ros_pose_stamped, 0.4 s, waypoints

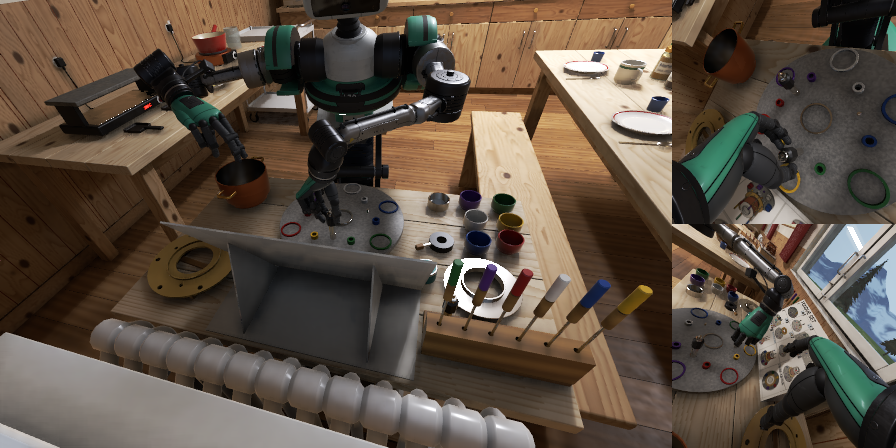R 545 -250 944, 14 21 -97, 55 79 25, 96, tips 15 -12 123, 23 106 124, 6 106 125, -10 40 67, -21 39 60. L 577 -28 785, 21 24 -95, 61 72 32, 29, tips 15 -25 124, 24 -69 125, 7 -69 125, -10 -41 66, -22 -39 59. Base. Camera 1123 77 1261, -73 -12 -67, -10 99 -7
right_pose: {position: {x: 0.5450, y: -0.2505, z: 0.9441}, orientation: {x: 0.297, y: 0.946, z: 0.123, w: 0.035}}
right_gripper: {position: 0.0960}
right_thumb: {thumb_x: 0.0151, thumb_y: -0.0123, thumb_z: 0.1230}
right_index: {index_x: 0.0233, index_y: 0.1056, index_z: 0.1243}
right_middle: {middle_x: 0.0062, middle_y: 0.1063, middle_z: 0.1253}
right_ring: {ring_x: -0.0100, ring_y: 0.0402, ring_z: 0.0665}
right_little: {little_x: -0.0210, little_y: 0.0387, little_z: 0.0599}
left_pose: {position: {x: 0.5767, y: -0.0280, z: 0.7849}, orientation: {x: 0.339, y: 0.927, z: 0.151, w: 0.057}}
left_gripper: {position: 0.0292}
left_thumb: {thumb_x: 0.0153, thumb_y: -0.0246, thumb_z: 0.1244}
left_index: {index_x: 0.0242, index_y: -0.0686, index_z: 0.1248}
left_middle: {middle_x: 0.0066, middle_y: -0.0690, middle_z: 0.1251}
left_ring: {ring_x: -0.0097, ring_y: -0.0405, ring_z: 0.0663}
left_little: {little_x: -0.0216, little_y: -0.0388, little_z: 0.0592}
base: {forward: 0.0000, left: 0.0000, turn_left: 0.000}

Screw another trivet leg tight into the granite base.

right_pose: {position: {x: 0.5449, y: -0.2503, z: 0.9444}, orientation: {x: 0.297, y: 0.946, z: 0.124, w: 0.037}}
right_thumb: {thumb_x: 0.0149, thumb_y: -0.0120, thumb_z: 0.1231}
right_index: {index_x: 0.0231, index_y: 0.1056, index_z: 0.1243}
right_middle: {middle_x: 0.0059, middle_y: 0.1063, middle_z: 0.1253}
right_ring: {ring_x: -0.0101, ring_y: 0.0404, ring_z: 0.0664}
right_little: {little_x: -0.0207, little_y: 0.0386, little_z: 0.0600}
left_pose: {position: {x: 0.5775, y: -0.0278, z: 0.7857}, orientation: {x: -0.098, y: 0.983, z: 0.153, w: -0.012}}
left_gripper: {position: 0.0285}
left_thumb: {thumb_x: 0.0152, thumb_y: -0.0245, thumb_z: 0.1244}
left_index: {index_x: 0.0242, index_y: -0.0682, index_z: 0.1248}
left_middle: {middle_x: 0.0066, middle_y: -0.0683, middle_z: 0.1251}
left_ring: {ring_x: -0.0097, ring_y: -0.0406, ring_z: 0.0665}
left_little: {little_x: -0.0214, little_y: -0.0388, little_z: 0.0592}
base: {forward: 0.0002, left: 0.0000, turn_left: 0.000}
